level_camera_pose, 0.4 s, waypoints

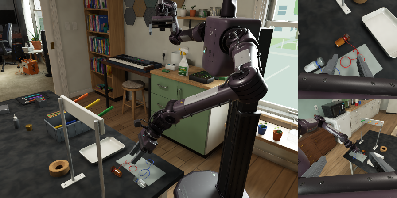R 69 134 1208, -3 44 -90, -100 4 5, 110. L -64 604 791, -59 80 -11, -17 0 98, 48. Camera 1467, 0 39 92, 100 0 0
R517533552497544410400504505110 L484651448441580489483500598048

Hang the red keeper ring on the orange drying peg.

L483663447440580490483500598048
